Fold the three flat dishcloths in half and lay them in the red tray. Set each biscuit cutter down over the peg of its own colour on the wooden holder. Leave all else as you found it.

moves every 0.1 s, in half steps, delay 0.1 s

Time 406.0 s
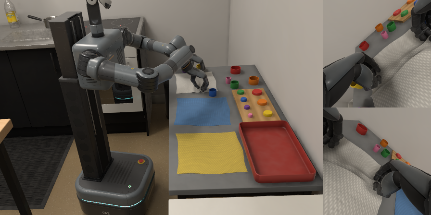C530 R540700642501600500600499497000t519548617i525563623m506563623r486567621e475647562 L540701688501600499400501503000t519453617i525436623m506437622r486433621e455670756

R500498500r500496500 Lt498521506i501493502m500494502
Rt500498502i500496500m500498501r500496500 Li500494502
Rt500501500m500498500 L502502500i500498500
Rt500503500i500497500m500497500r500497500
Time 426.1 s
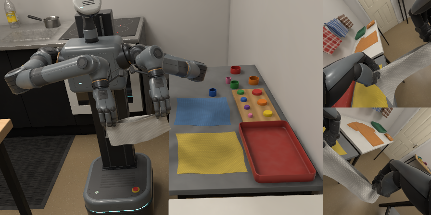C530 R442660503500600500524500403000t517539622i524550625m506548625r487548621e348628540 L486659516500600500476500597000t520448618i525435626m506437623r486442621e531657600

hold
hold
B503500500
B510500500
B519500500
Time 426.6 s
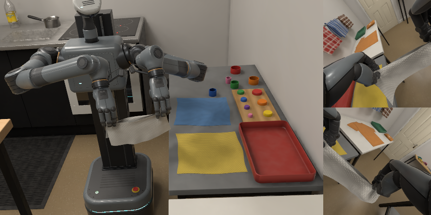C530 R442659502500600500524500403000t517539622i524550625m506548625r487547621e348628538 L486659515500600500476500597000t520448618i525435626m506437623r486442621e531657599

B529500500
B538500500
B546500501
B553500501
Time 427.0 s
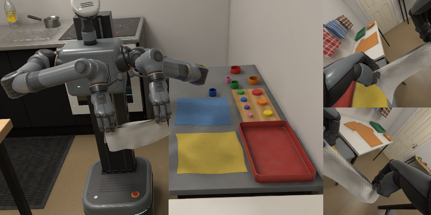C530 R442659489500600500524500403000t517539622i524550625m506548625r487547621e348628523 L486659502500600500476500597000t520448618i525435626m506437623r486442621e531657583

B559500501
B563500500
B567500500
B569500500
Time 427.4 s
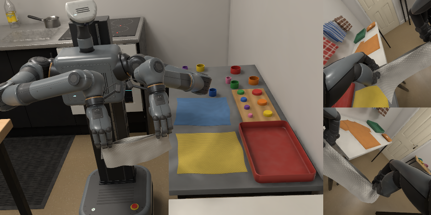C530 R442660463500600500524500403000t517539622i524550625m506548625r487547621e349628496 L486659476500600500476500597000t520448618i525435626m506437623r486442621e532657556

B569500500
B568500500
B566500500
B563500500
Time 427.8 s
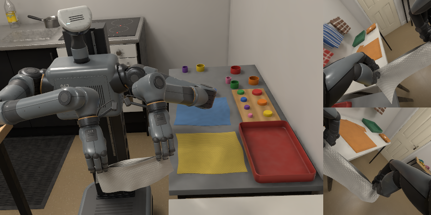C530 R443660433500600500524501403000t517539622i524550625m506548625r487547621e349628467 L487659446500600501476499597000t520448618i525435626m506437623r486442621e533657526

B558500500
B551500500
B544500500
B536500500
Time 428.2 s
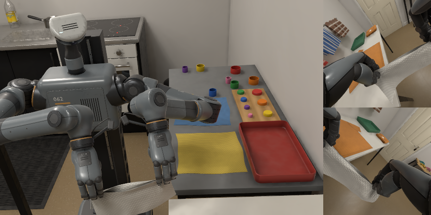C530 R443660406500600501524501403000t517539622i524550625m506548625r487547621e350628444 L488660419500600501476499597000t520448618i525435626m506437623r486442621e533657504

B528500500
B518500500
B508500500
B501500503
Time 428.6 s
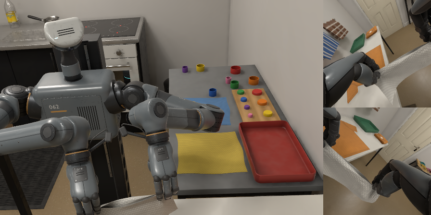C530 R444660397500600501524501403000t517539622i524550625m506548625r487547621e350628435 L488660410500600501476499597000t520448618i525435626m506437623r486442621e533657495

B499500508
B500500515
B501500523
R502502498 B501500530
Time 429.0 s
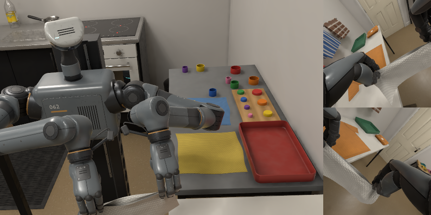C530 R447659399500600500527500404000t517539622i524550625m506548625r487547621e354628433 L491659414500600500473500596000t520448618i525435626m506437623r486442621e534657500

L502500502 B501500537
R503498504 B501500543
B502500549
B502500554
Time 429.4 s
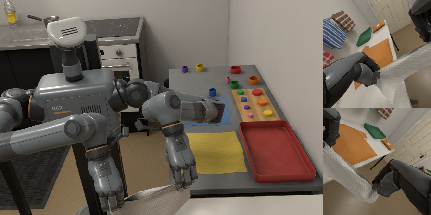C530 R463660404500600500538500408000t517539622i524550625m506548625r487547621e367628426 L504659424500600501462500593000t520448618i525435626m506437623r486442621e537657516

L502500500 B502500559
B502500564
B502500569
B502500573
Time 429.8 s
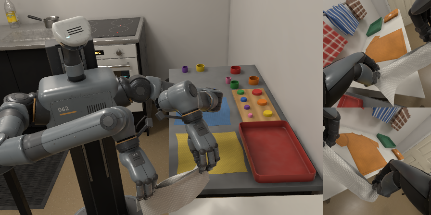C530 R488660417500600500556500417000t517539622i524549625m506548625r487547621e388628419 L525659445500600501444499583000t520448618i525435626m506437623r486442621e538657539

R500500502 B502500577
L500500502 B502500579
Lr500501500 B502500582
B503500584
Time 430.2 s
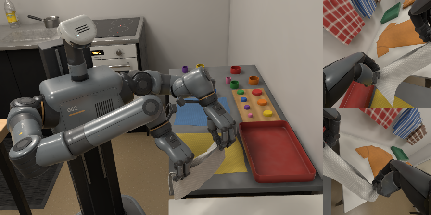C530 R510660435500600500572501430000t516539622i524549624m506548625r487547621e414628417 L540659469500600501428499570000t520448618i525435626m506437623r486442621e533657568

B503500586
B502500586
B502500586
B503500586
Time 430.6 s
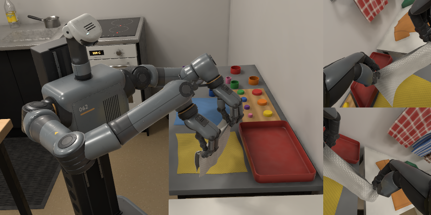C530 R533660466500600500589501454000t516540622i524548624m506549625r487547621e443628421 L553659508500600500411499547000t519448618i525435626m506437623r487443621e519657597

B503500585
B502500583
B502500580
B503500577
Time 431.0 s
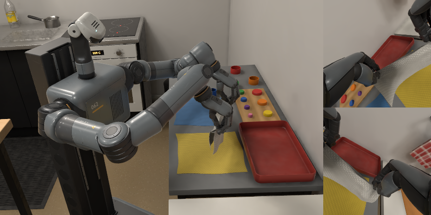C530 R546660498499600500597501477000t515540622i524548624m506549625r487547621e470628432 L554659543499600500403499523000t519448618i525435626m506437623r487443621e500657622

B503500574
Lt503479487 B502500570
B502500566
B502500561
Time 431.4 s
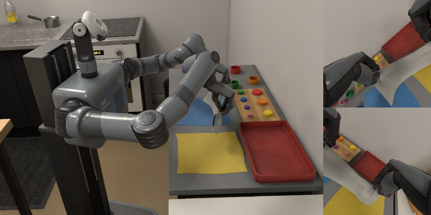C530 R550660523499600500600501495000t515540622i524547624m506549626r487547621e490628446 L550659569499600500400499505000t519448618i525435626m506437623r487443621e479657638

Lm500508497 B502500555
B501500549
R501500496 L502500498 B501500543
B501500537
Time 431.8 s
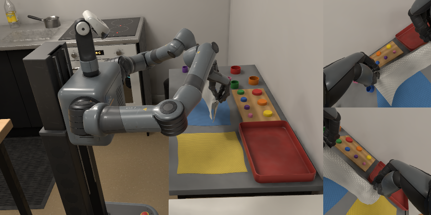C530 R549660545500600500599500512000t514540621i523547624m506550626r487547621e502628458 L542659590499600500401499489000t519448618i525435626m506437623r487443621e462657646

B501500530
B501500524
B501500517
R501500494 L500498498 B501500510
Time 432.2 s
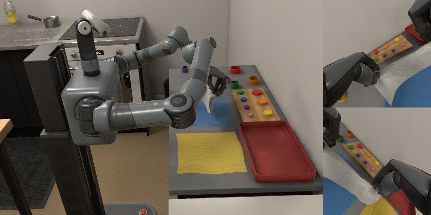C530 R547660558500600500598500521000t514541621i523547624m506550626r487547621e507628465 L536659602500600500402500479000t519448618i525435626m506437623r487443621e453657650

hold
hold
R500500498 L500500500
hold
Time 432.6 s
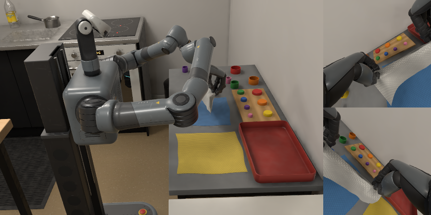C530 R547660558500600500598500521000t514541621i523547624m506550626r487548621e508628465 L536659602500600500402500479000t519448618i525435626m506437623r487443621e453657650

hold
R500500500 L500500500
hold
hold
hold
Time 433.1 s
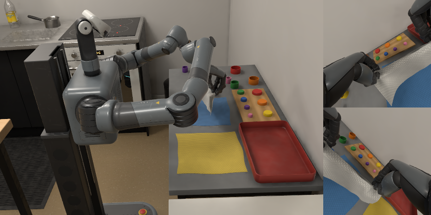C530 R548660558500600500598500521000t514541621i523547624m506550626r487547621e507628466 L536659602499600500402500479000t519448618i525435626m506437623r487443621e453657650

hold
R498500490500502500500 L501500492500502500500
R497500482 L501500484
R495500472500504500500 L504498475500504500500
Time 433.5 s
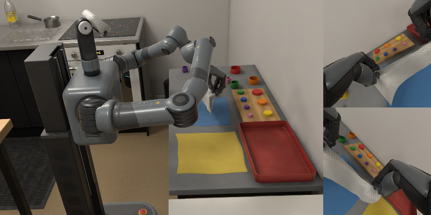C530 R547660556500600500598500520000t514541621i523547624m506550626r487547621e507628464 L536659600499600500402499480000t519448618i525435626m506437623r487443621e454657650

R496498462500506500500 L505498467500506500500
R494498452500506500500 L507500456500506500500
R495500444500508500500 L508500448500508500500
R496502436500508500500 L510500440500508498500
